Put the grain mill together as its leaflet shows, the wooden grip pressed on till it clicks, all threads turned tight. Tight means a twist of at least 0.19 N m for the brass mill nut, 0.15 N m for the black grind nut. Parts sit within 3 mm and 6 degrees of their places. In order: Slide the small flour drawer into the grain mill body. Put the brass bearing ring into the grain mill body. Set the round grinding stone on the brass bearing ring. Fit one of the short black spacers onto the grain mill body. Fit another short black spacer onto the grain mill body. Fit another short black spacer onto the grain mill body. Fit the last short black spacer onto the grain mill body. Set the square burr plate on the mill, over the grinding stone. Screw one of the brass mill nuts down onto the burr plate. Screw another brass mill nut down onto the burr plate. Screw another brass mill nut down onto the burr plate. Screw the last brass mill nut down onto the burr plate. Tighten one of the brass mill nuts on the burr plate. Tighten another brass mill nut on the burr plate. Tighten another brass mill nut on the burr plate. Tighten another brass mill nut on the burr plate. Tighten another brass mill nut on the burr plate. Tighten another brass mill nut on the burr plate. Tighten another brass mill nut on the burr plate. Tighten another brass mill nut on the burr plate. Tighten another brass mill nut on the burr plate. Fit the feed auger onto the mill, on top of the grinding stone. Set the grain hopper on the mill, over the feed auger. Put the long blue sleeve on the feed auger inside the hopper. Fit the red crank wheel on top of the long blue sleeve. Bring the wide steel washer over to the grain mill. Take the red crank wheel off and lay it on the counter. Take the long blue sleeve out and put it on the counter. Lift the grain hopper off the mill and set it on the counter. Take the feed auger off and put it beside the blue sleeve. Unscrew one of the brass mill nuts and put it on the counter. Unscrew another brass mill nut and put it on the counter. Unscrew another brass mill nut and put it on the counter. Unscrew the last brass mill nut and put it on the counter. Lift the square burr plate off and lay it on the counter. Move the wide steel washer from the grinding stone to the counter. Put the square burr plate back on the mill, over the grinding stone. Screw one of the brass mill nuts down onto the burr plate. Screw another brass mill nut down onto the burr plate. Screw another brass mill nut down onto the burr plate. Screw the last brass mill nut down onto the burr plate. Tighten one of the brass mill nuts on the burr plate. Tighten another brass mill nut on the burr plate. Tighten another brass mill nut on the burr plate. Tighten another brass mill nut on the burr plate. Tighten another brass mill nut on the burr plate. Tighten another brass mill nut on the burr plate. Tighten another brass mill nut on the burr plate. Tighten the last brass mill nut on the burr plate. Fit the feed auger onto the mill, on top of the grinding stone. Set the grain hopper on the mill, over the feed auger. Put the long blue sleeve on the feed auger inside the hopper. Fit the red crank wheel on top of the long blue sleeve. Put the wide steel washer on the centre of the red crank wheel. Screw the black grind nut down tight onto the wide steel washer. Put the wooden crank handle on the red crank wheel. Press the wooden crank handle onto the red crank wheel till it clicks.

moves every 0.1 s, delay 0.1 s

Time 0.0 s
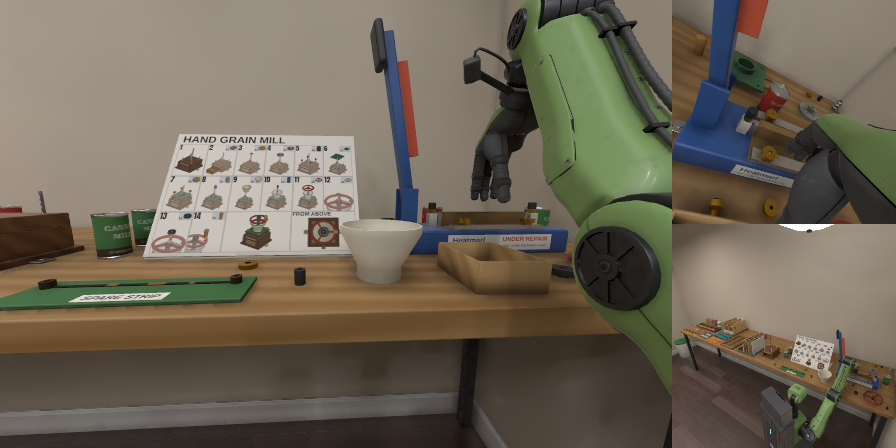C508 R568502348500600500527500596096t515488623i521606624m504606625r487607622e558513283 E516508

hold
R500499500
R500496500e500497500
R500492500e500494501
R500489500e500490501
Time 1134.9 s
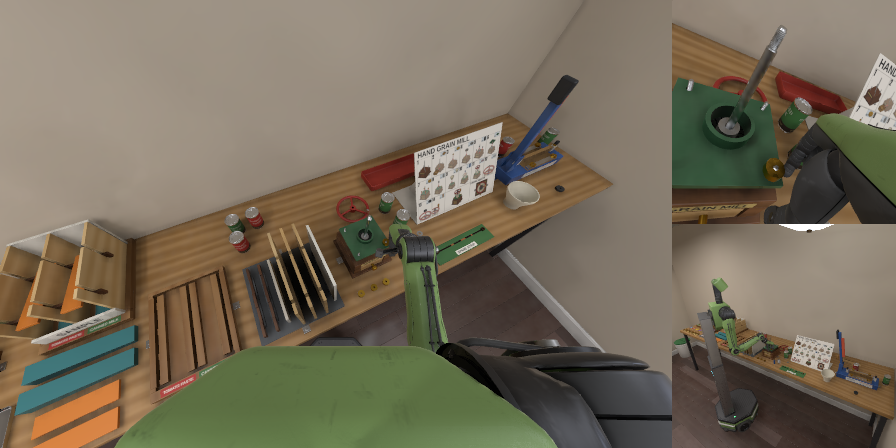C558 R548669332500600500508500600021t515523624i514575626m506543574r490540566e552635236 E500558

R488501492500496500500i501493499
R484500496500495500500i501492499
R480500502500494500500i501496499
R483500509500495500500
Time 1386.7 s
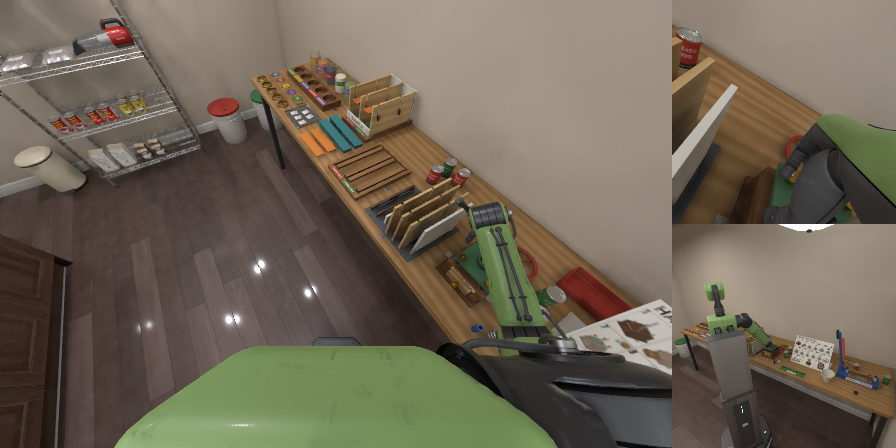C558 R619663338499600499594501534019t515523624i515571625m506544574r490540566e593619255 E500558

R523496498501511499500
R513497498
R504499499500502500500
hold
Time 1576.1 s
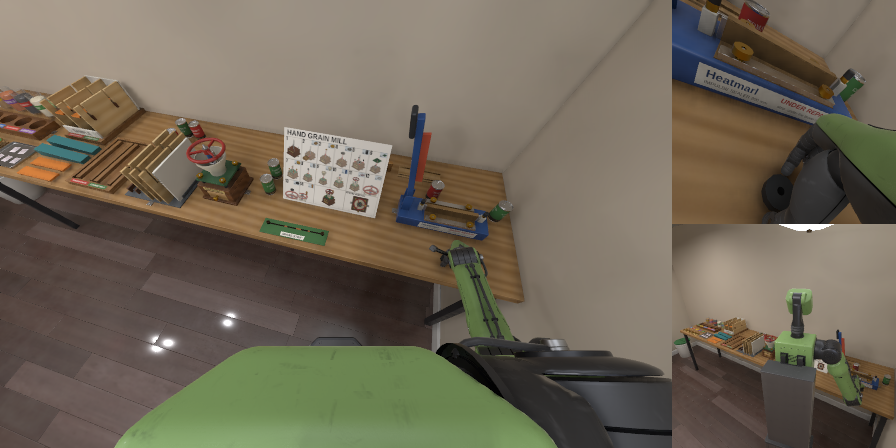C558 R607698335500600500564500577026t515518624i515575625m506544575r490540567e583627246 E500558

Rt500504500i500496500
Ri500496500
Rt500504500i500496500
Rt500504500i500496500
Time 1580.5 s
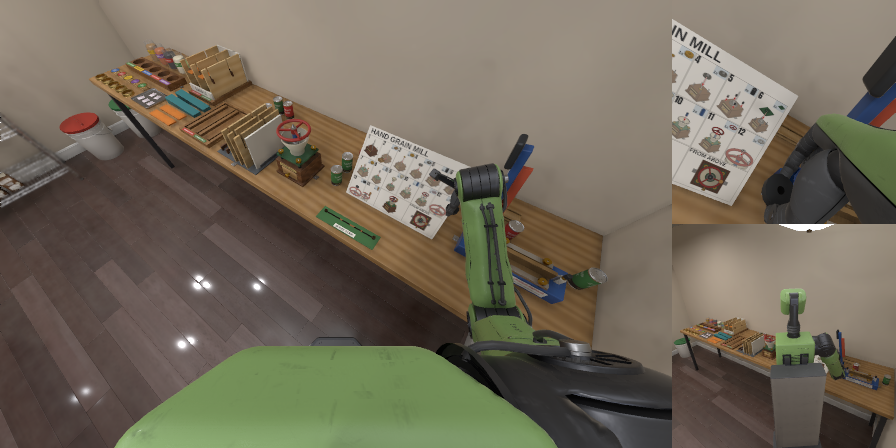C558 R588632346500600500571500571017t516524624i515568625m506545563r490542556e583622265 E500558

B502500509
R501500498 B508500511
B518500524
R499501504 B527501537
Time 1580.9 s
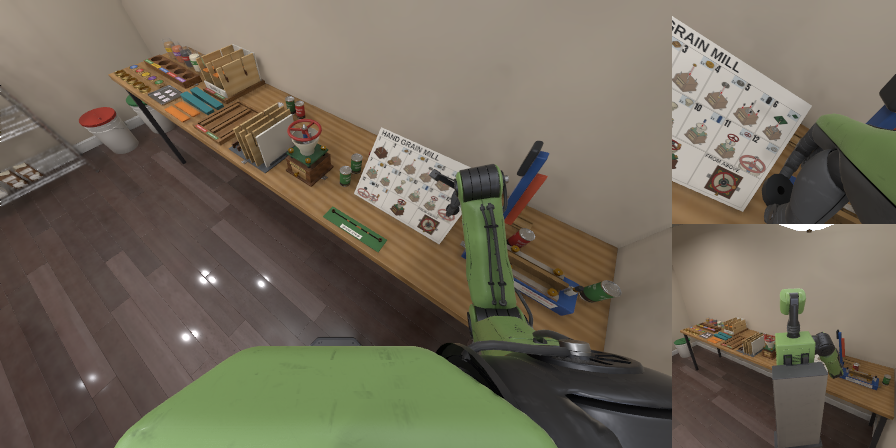C558 R588632346500600500571500571017t516524624i515568625m506545563r490542556e583622266 E500558

B535502549
R498501505 B542502558
B547503565
R499499500 B552503572
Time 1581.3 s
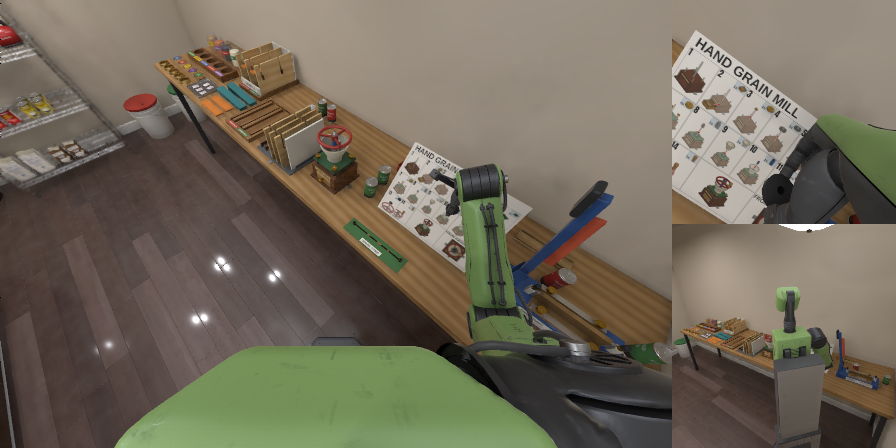C558 R588632346500600500571500571017t516524624i515568625m506545563r490542556e583622261 E500558

B555504577
B556504578
B556504579
B555504577
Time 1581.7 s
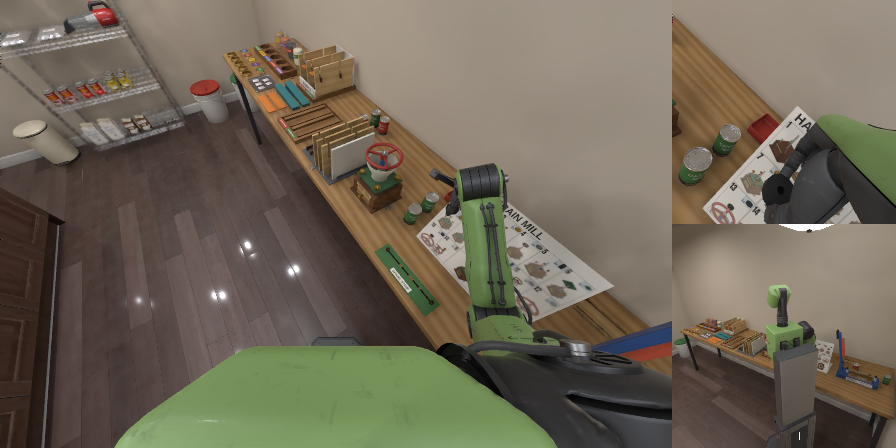C558 R587632346500600500571500571017t516524624i515568625m506545563r490542556e583622261 E500558

B552504573
B547503567
B542503557
B535502549
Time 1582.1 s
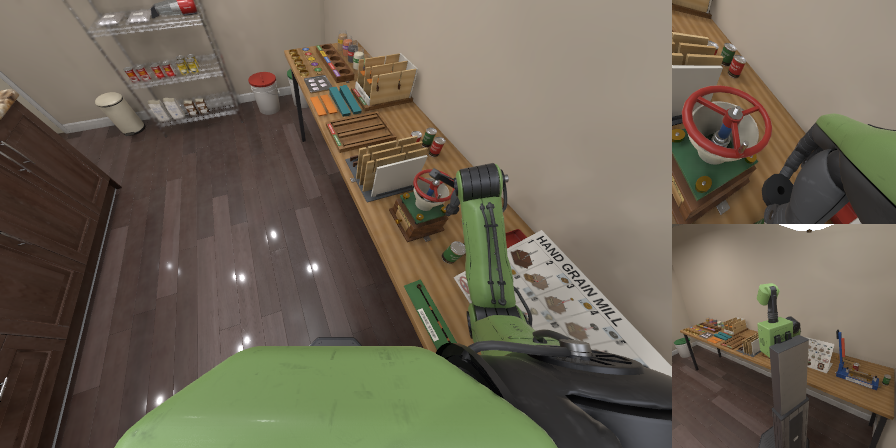C558 R588632346500600500571500571017t516524624i515568625m506545563r490542556e584622261 E500558

B527502537
R500499497 B519501525
B510501513
R501499496501501500500
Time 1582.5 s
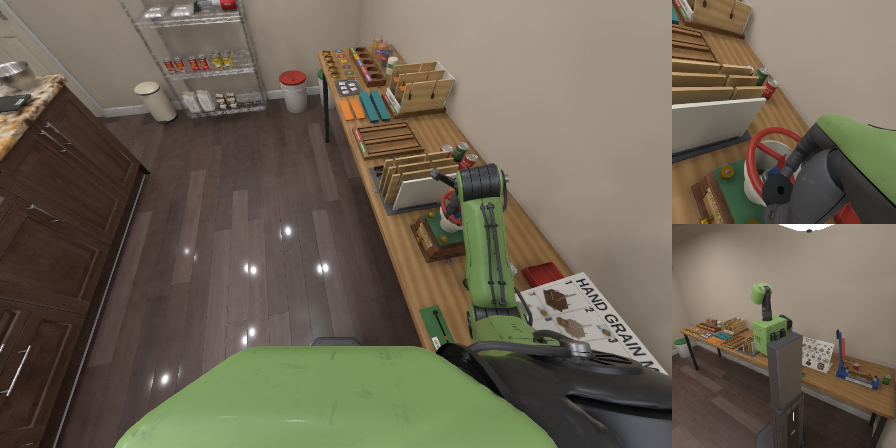C558 R588632345500600499571500571017t516524624i515568625m506545563r490542556e583622264 E500558

hold
hold
hold
hold
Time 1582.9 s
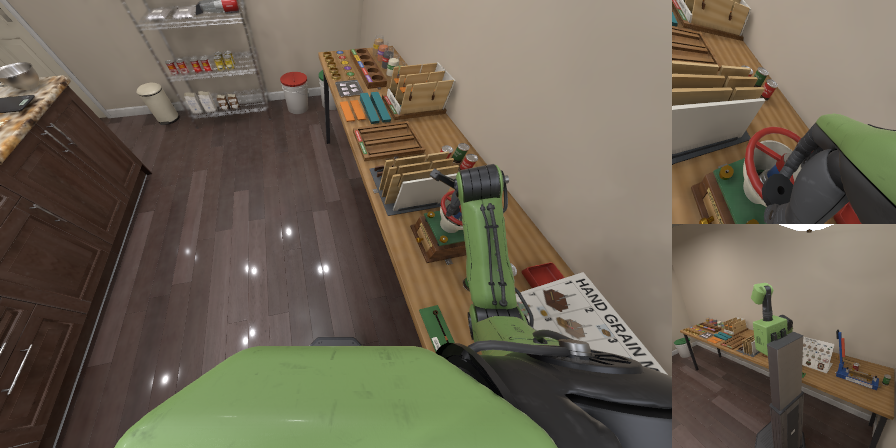C558 R588632346500600501571500570017t516524624i515568625m506545563r490542556e583622266 E500558

hold
hold
hold
R514497508500505500500 B500500500
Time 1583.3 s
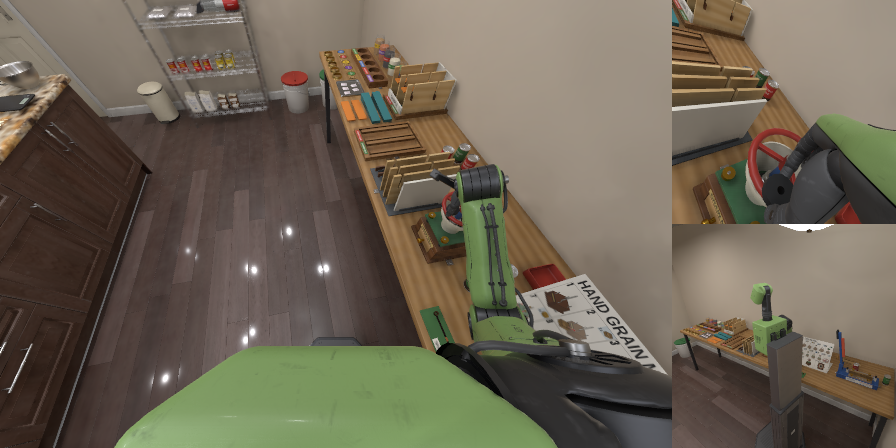C558 R588632346500600500571500570017t516524624i515568625m506545563r490542556e583622266 E500558

R528494518500509500500
R537491523500512500500
R539492521500513500500
R530501513500509500500
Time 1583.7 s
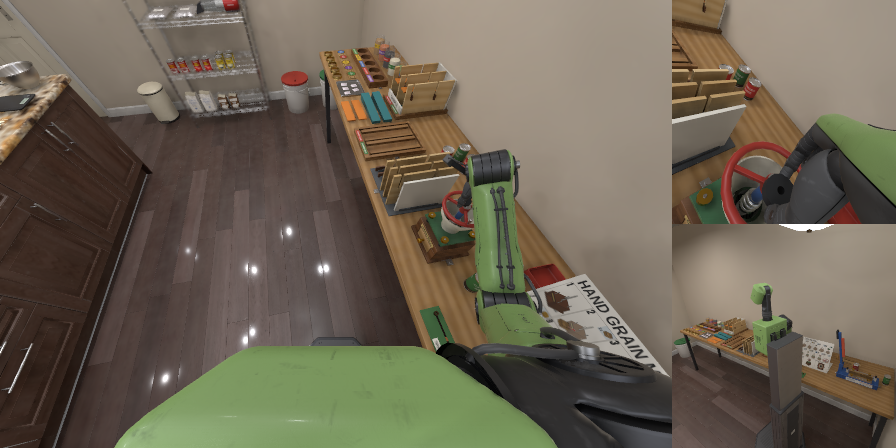C558 R599629353500600500580500560017t516524624i515568625m506545563r490542556e586617271 E500558

R517511505
R507510501
hold
hold
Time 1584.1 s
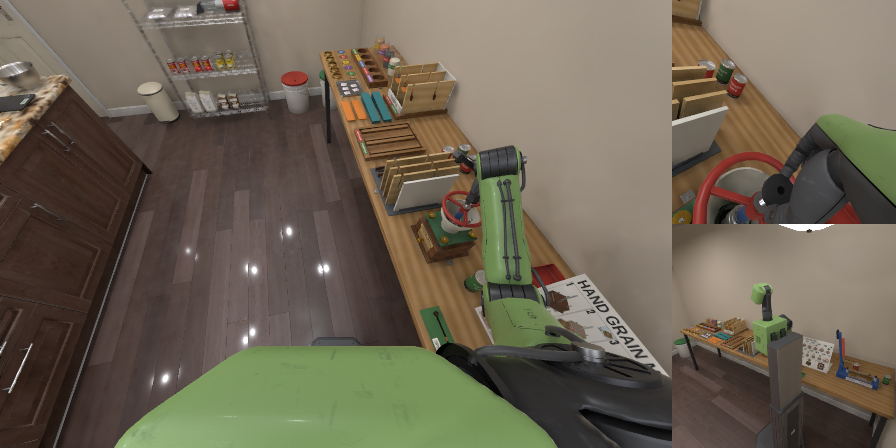C558 R606632356500600500583500555017t516524624i515568625m506545563r490542556e588615274 E500558

hold
R500505499
R499509499
R499510500500499500500
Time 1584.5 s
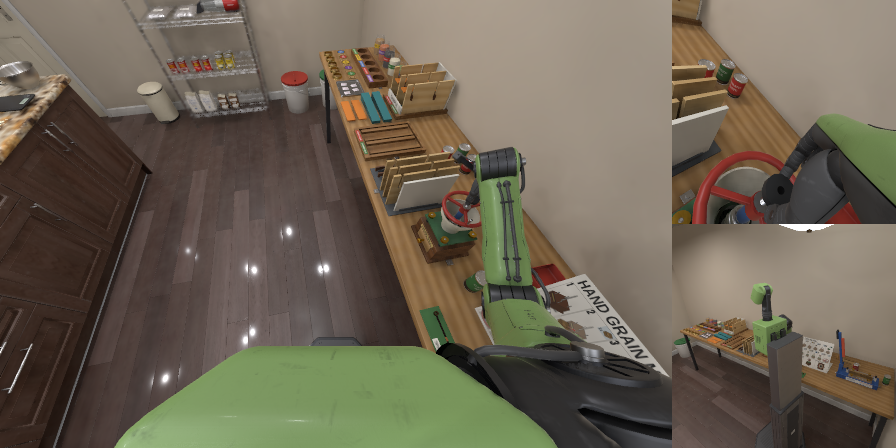C558 R606634356500600500583500556017t516524624i515568625m506545563r490542556e588615274 E500558

R499509500
R499509500500499500500
R499509500500499500500
R500506500500499500500
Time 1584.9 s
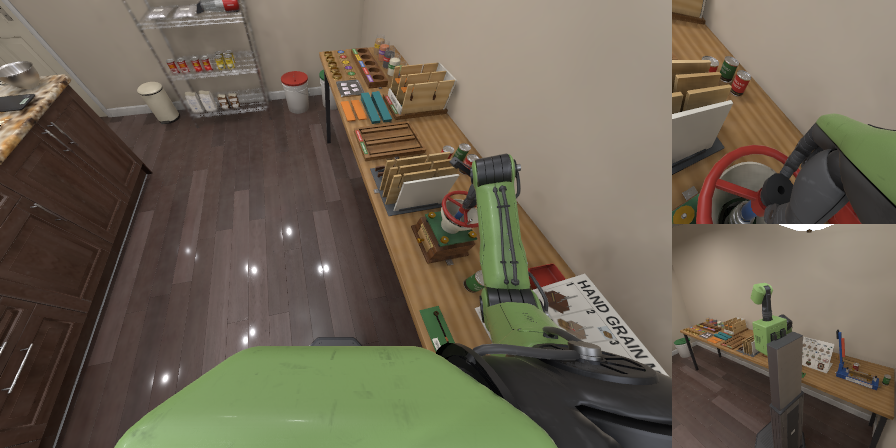C558 R606637356500600500582500557017t516525624i515569625m506545563r490542556e588616272 E500558

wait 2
Rt500505499i501494499
Rt500499500i500499500
R499502500t500498500i500501500
R498504499500499500500t500497500i500503500
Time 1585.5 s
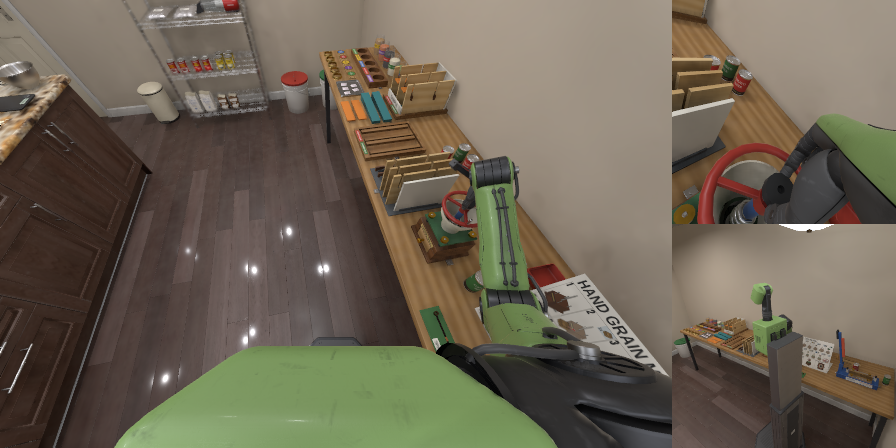C558 R606638356500600500582500557018t516524624i515570625m506545563r490542556e588616272 E500558

R495504496500498500500t500496500i500504500
R492501493t500494500i500506500m500499503r500499502
R494500487500502500500i500505500m500500506r500499505
R497500482500505500500m500500506r500499506
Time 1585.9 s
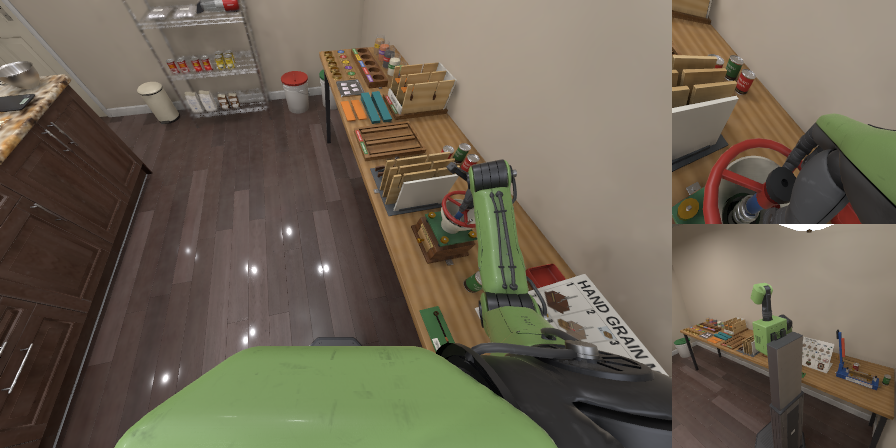C558 R604639354500600501581500559026t515520624i515578626m506544564r490542557e587618270 E500558

R496500481m500500506r500499506
R491499483i500495500m500499505r500499505
R485499489500497500500i500494500m500499504
R481499496500493500500i500494500
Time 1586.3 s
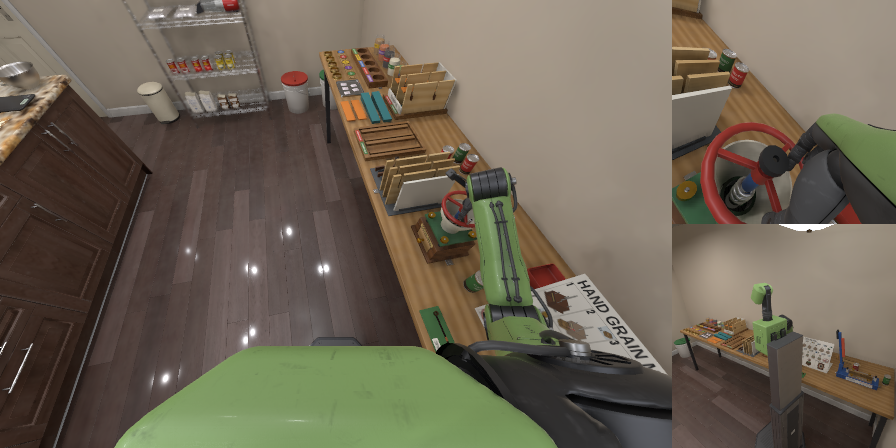C558 R602640347500600501583500555031t515517624i515582625m506544572r490540564e589619264 E500558

R482500505499491500500i501495499
R485500513500490500500
R491500520500492500500
R498501522500494500500i501504501
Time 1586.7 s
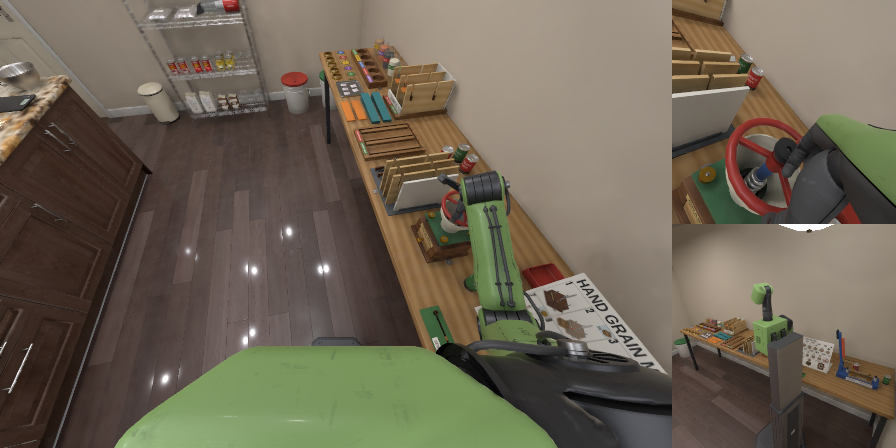C558 R596639348500600500577500564026t515517624i515572624m507543574r490540565e586621265 E500558

R506502521500498500500i501506501
R513502516499501500500i500508502
R518502508500505500500i499510501m500500501
R519501500500508500500i498509501
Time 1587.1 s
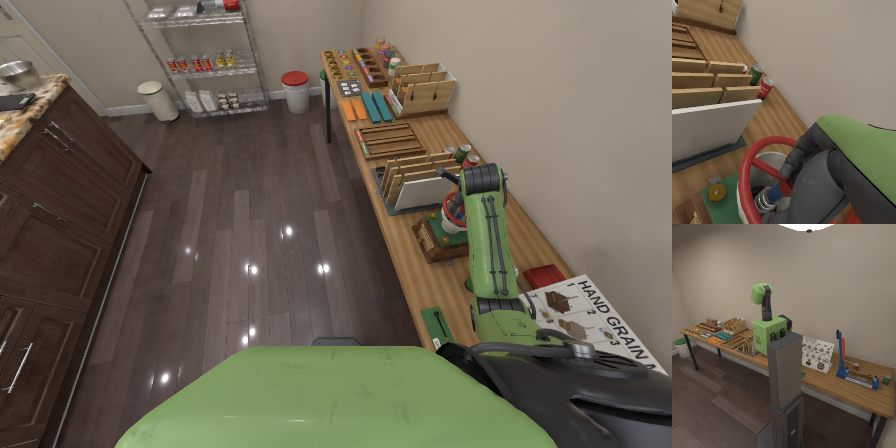C558 R598639355500600500575500566026t515517624i517573625m507543574r490540565e585619270 E500558

R518501490500510500500i498508500
R514500483500509500500i498503500
R506500480500507500500i498499500
R498499481499505500500i498495500
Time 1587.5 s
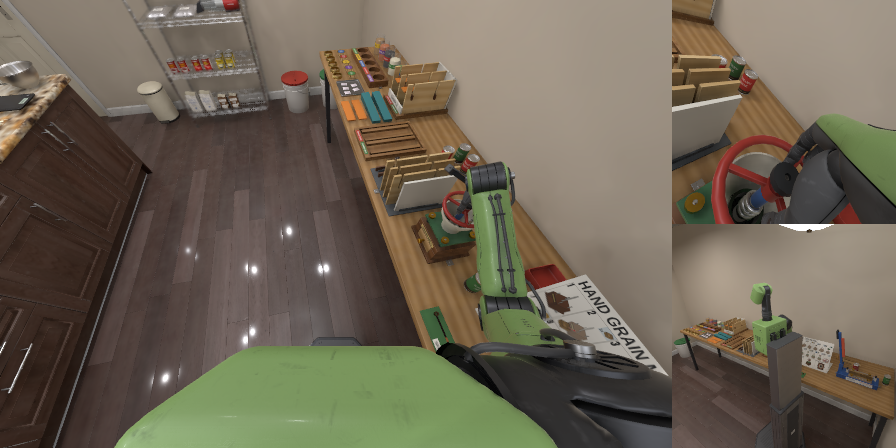C558 R603640352500600501582500557032t515517624i515585626m507543575r490540566e588618267 E500558

R490499485499500500500i499495500
R485500491500496500500i500495500
R483500498500493500500i501496500
R483500505500491500500
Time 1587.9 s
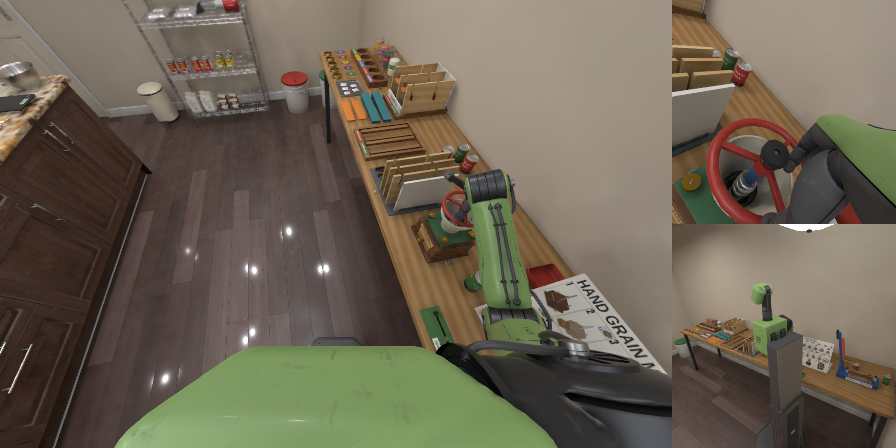C558 R601640346500600500582500557030t515517624i513581626m507543575r490540566e588620264 E500558

R486500513500491500500i502496500
R490500521500492500500i502500500
R498501524500495500500
R507502522i501506500
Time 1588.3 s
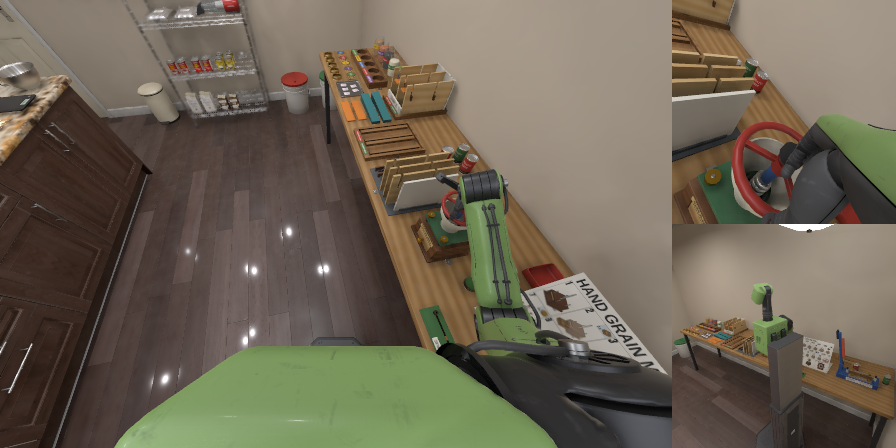C558 R596639350500600500575500566025t515517624i515572625m507543574r490540566e585621266 E500558

R514502514500502500500i500508500
R518501506500505500500i500509501
R519501497500508500500i499508501
R518501490500510500500i498506500
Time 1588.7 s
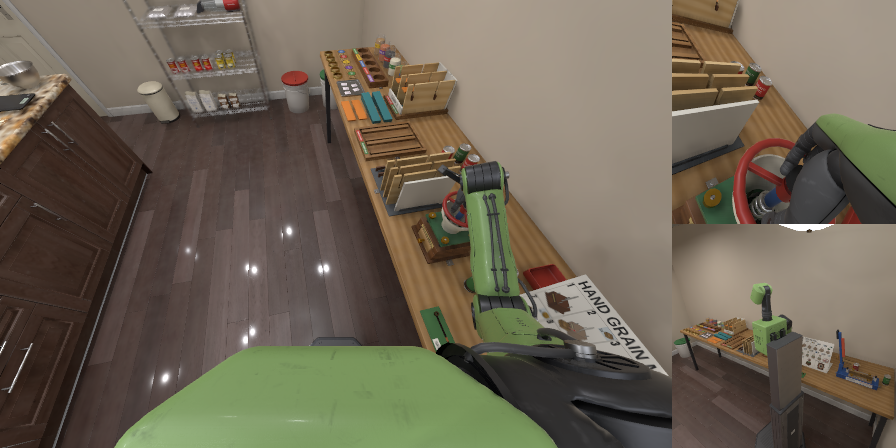C558 R600639355500600501577500564029t515517624i518578626m507543575r490540566e586618270 E500558

R513501483499509500500
R506500480499507500500i498497500
R496499481i498494500
R489499486500500500500i499494500
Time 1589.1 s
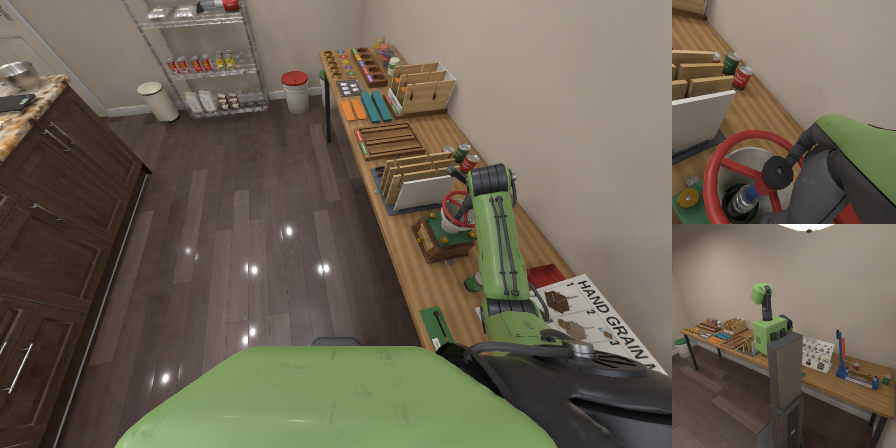C558 R604640350500600500583500556031t515517624i515584625m507543575r490540566e588618267 E500558

R484499492500496500500i500495500
R483500499500493500500i501496500
R484500507500491500500
R486500514500490500500
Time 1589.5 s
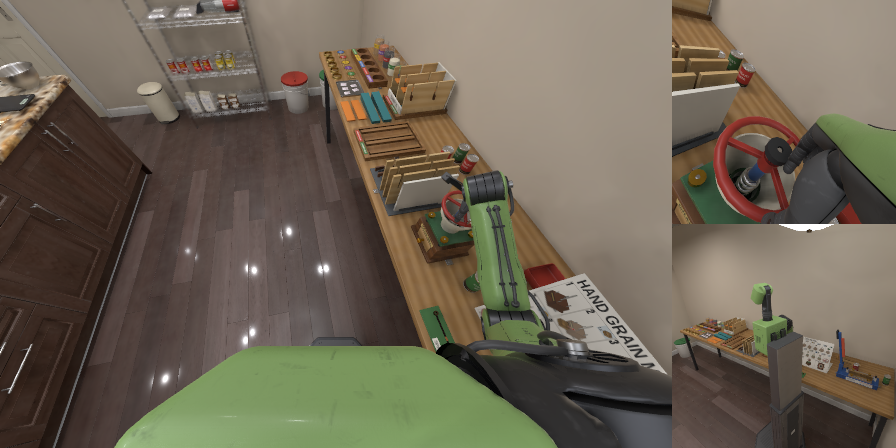C558 R598639346500600500580500560028t515517624i514577625m507543575r490540566e586621264 E500558

R492500520500492500500
R499502523500495500500i501504500
R508502520500499500500i501506501
R515502514500503500500i500508501
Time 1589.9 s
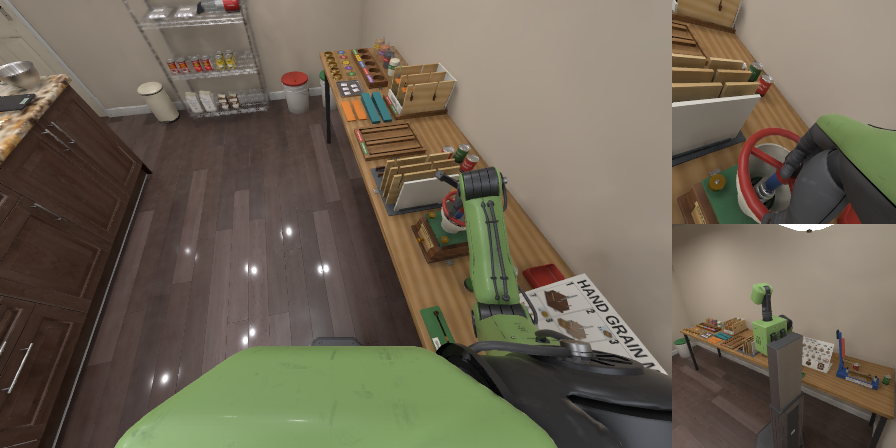C558 R596639352500600500574500567025t515517624i516571625m507543574r490540566e585621267 E500558

R519501505500506500500i499509501
R519501498500508500500i498509500
R517501488499509500500i498507500
R513500482500509500500i498501499
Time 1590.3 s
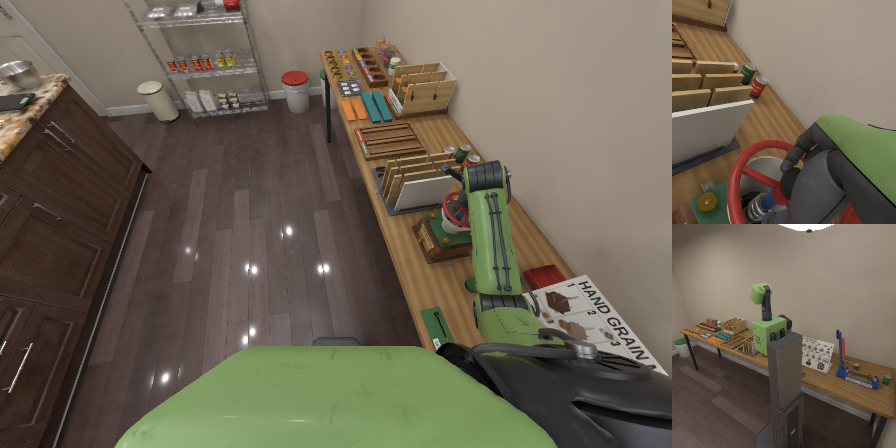C558 R601639355500600501578500563030t515517624i517581626m507543575r490540566e586618269 E500558

R504500480500507500500i498497500
R496499481i498494500
R488499487500499500500i499495500
R484500493500495500500i500495500
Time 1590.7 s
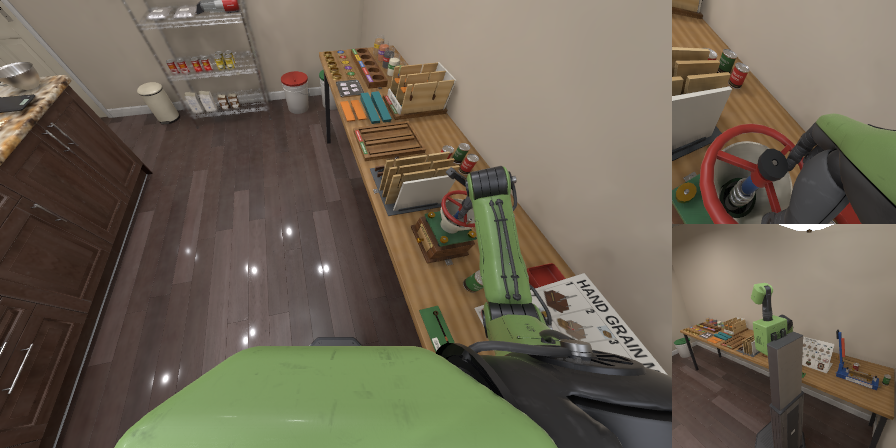C558 R603639348500600501583500555031t515517624i514582625m507543575r490540566e588619266 E500558

R483500500499492500500i501496500
R484500507500491500500i502495500
R487500515500491500500i502496500
R492501521500493500500i502500500
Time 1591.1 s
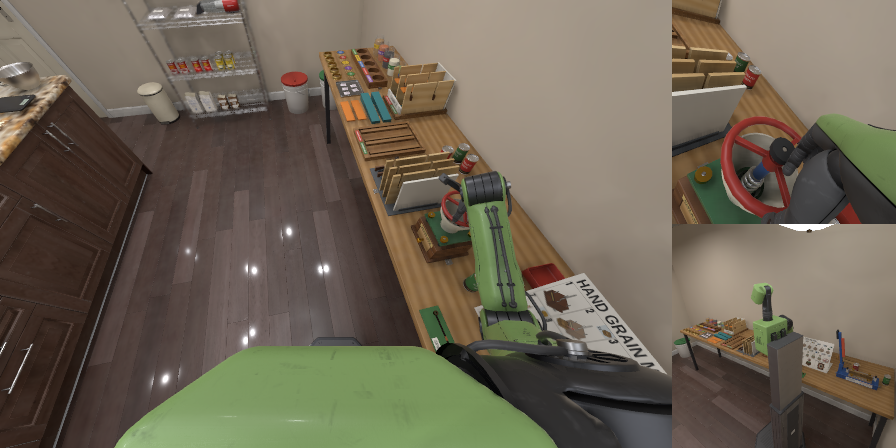C558 R597639347500600500578500562027t515517624i514575625m507543574r490540566e586621264 E500558

R501501522
R509502520i501506501
R515502513500503500500i500508501
R519501505500506500500i499509501
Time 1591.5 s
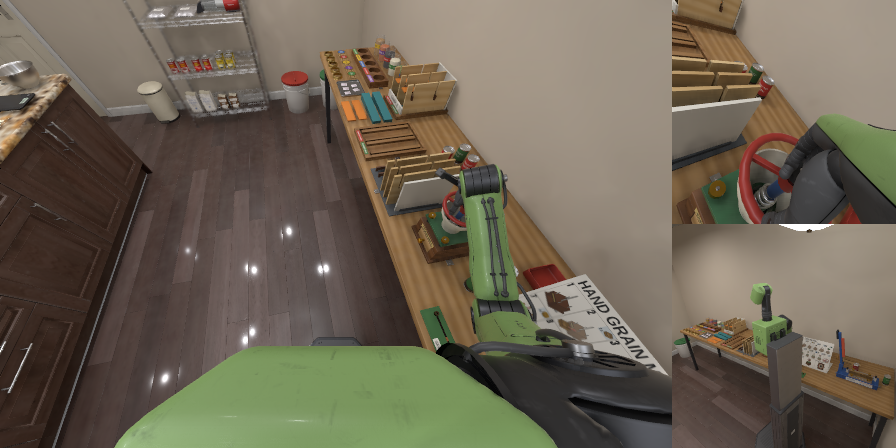C558 R597639355500600500574500567025t515517624i517571625m507543575r490540566e585619269 E500558

R519501496500508500500i498508500
R517501487499509500500i498506500
R511500481499509500500
R503499479500507500500i498496500
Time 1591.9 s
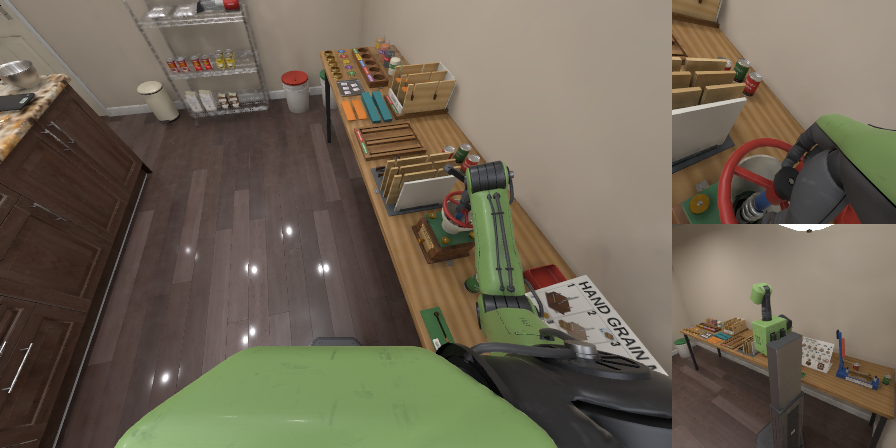C558 R603640353500600500580500560031t515517624i516584626m507543575r490540566e587618268 E500558

R494499482500503500500i498493500
R487499487500499500500i499493500
R483500494500495500500i500494500
R483501501500492500500i500496499
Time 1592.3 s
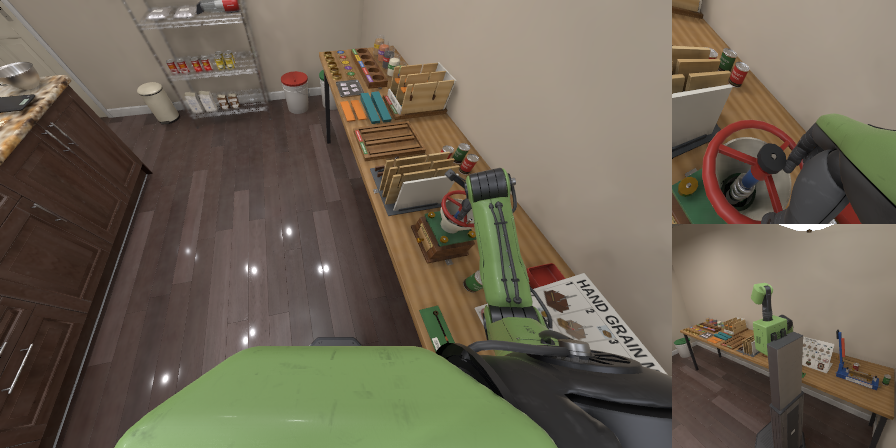C558 R601639347500600500583500556029t515517624i514578626m507543575r490540566e588620264 E500558

R485501509500490500500
R488500515500491500500i501498500
R495500520500493500500
R502501522i501503501
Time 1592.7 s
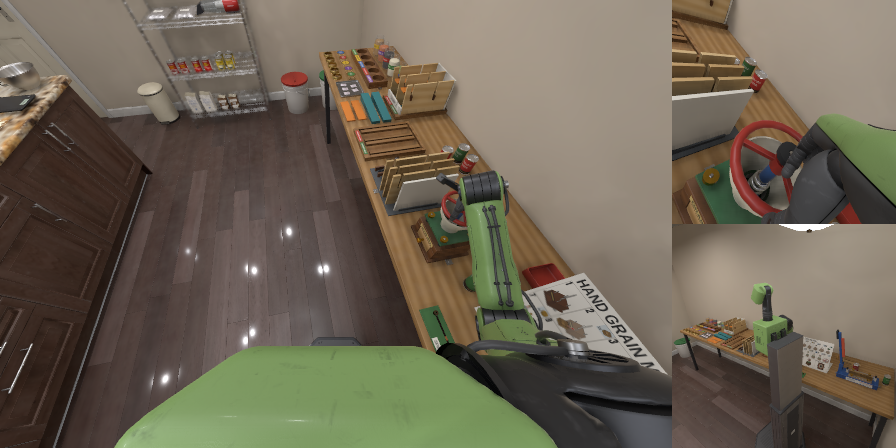C558 R595639350500600501575500566025t515517624i514572625m507543574r490540566e585621267 E500558

R510501518499500500500i501505501
R516501511500504500500i500507501
R519501502500507500500i499509501
R519501496500508500500i498509500
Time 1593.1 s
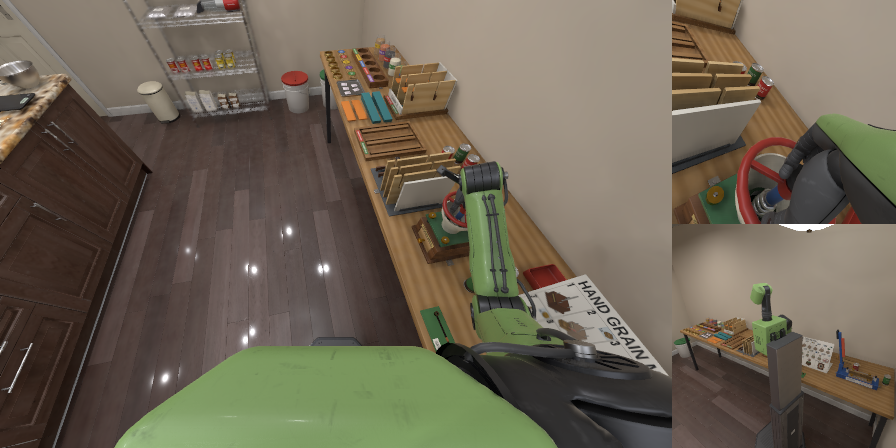C558 R598639355500600500575500566025t515517624i517571625m507543575r490540566e585619270 E500558

R515501493499506500500i498507500
Ri498501500
Ri498498500
Ri498496500
